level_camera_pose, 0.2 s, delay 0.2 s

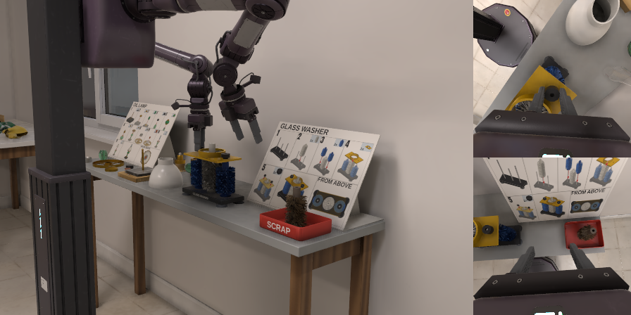R 37 225 1546, 33 90 27, 64 0 -77, 71. L -129 310 1871, 0 100 0, 28 0 96, 29. Base. Camera 1221, 0 18 98, 100 -1 0
R509556636533590527564500423071 L468577718500600500528500596029 B500500500

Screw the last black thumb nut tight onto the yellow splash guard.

L468578718500600500586500550018
